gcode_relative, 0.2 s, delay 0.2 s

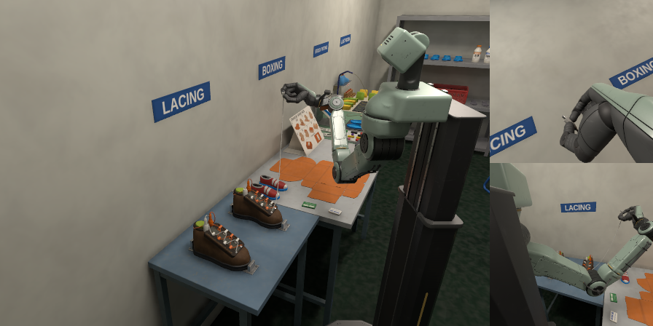R 364 -584 580, 95 27 -16, 31 -80 51, 0, tips 27 43 129, 25 66 130, 8 54 76, -13 51 68. Base. Camera 508 1066 1002, 2 -90 -43, -100 -2 -1

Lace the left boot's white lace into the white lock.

G91 G1 X-7.6 Y-35.3 Z-33.2 A6.3 B1.1 C-3.3 S0.0
